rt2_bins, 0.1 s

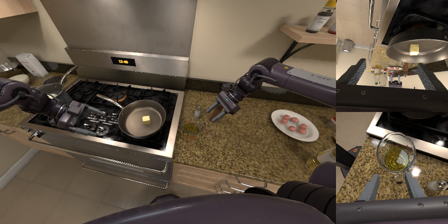R 462 -301 1088, -4 59 -81, 100 7 0, 50. L 483 241 1122, -11 -76 -64, 99 -14 0, 100. Base. Head -10 49. Camera 132 -16 1544, 65 -11 -75, -17 -98 0

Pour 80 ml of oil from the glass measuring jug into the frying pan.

0 128 128 128 128 128 128 139 128 128 128 128 128 128 22 128 122 130 128 128
